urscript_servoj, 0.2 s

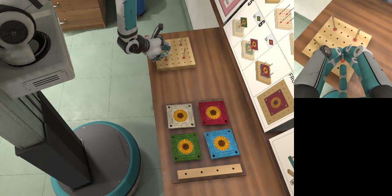R joints -12 63 123 -2 -55 143, 567 116 906, 73 19 -66, -36 -71 -60, 24, tips 0 -13 147, 12 -5 147, 5 7 147, -23 31 147, -9 -4 148. Torso joints 888. Camera 242 -611 1755, 14 51 -85, 93 -37 -6
servoj([-0.2074, 1.1061, 2.1403, -0.0411, -0.9617, 2.4946])
rq_move(216)
set_thumb([0.000, -0.013, 0.147])
set_index([0.012, -0.005, 0.147])
set_middle([0.005, 0.007, 0.147])
set_ring([-0.023, 0.031, 0.147])
set_little([-0.009, -0.004, 0.148])
set_torso([0.888])

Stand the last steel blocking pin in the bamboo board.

servoj([-0.2107, 1.1089, 2.1349, -0.0298, -0.9534, 2.4827])
rq_move(240)
set_thumb([0.000, -0.012, 0.147])
set_index([0.012, -0.004, 0.147])
set_middle([0.002, 0.002, 0.144])
set_ring([-0.022, 0.031, 0.147])
set_little([-0.001, -0.002, 0.144])
